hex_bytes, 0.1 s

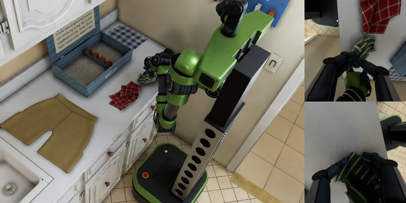R 252 1514 1475, 1 100 -2, 61 -2 -79, 32, tips 0 -25 145, 12 24 147, -12 24 147. L 211 1409 1383, 13 96 26, -84 -3 54, 0, tips 0 5 143, 12 -6 145, -12 -5 145. Base. Camera 1539, 12 77 63, 99 -15 0

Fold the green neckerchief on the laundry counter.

802804829800800800BDE800800800800800800800800800800800800800800800FFF800800800800800800800800800800800800
